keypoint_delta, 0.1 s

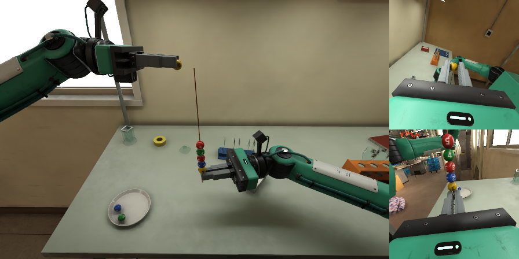R 29 372 329, -99 4 -17, -17 -4 99, 4. L -45 95 370, 100 3 -8, -7 -18 -98, 19. Base. Head 1 35. Camera 500, 0 57 82, 100 0 0

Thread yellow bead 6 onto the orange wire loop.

R500500500500500505502500496 L526507507496477487501472478 B500500500 E501500
